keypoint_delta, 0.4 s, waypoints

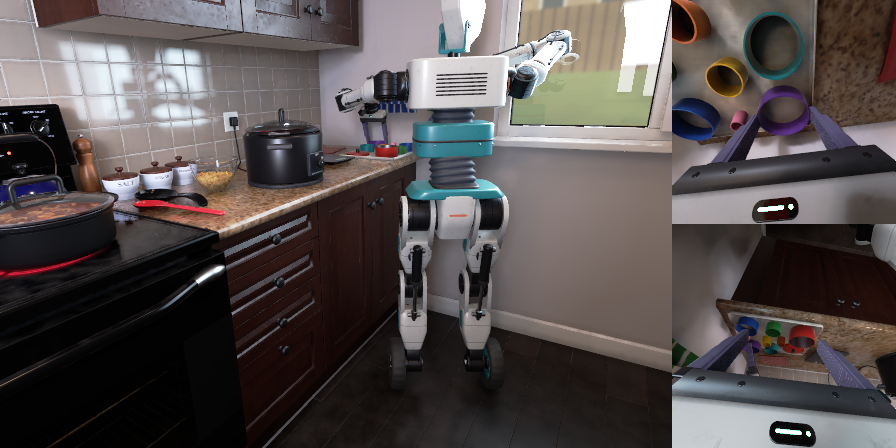R 444 142 1905, -54 77 34, -53 0 -85, 128. L 207 271 2223, 18 94 29, -85 0 53, 92. Base. Camera 1226, -1 31 95, 100 3 0

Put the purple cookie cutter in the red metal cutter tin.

R499500499502500501500499502 L500451494504500497497500502 B500500500
